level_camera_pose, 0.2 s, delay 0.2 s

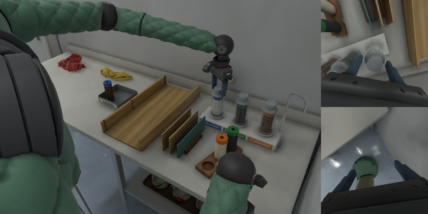R 144 673 392, 0 100 0, 57 0 -82, 110. L 228 617 989, 0 100 0, -37 0 93, 66. Base. Camera 804, -3 58 82, 100 6 0
R536668348500600500557500418110 L557654497500600500463500593066 B500500500

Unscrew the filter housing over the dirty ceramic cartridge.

L557652497500600500464500593066
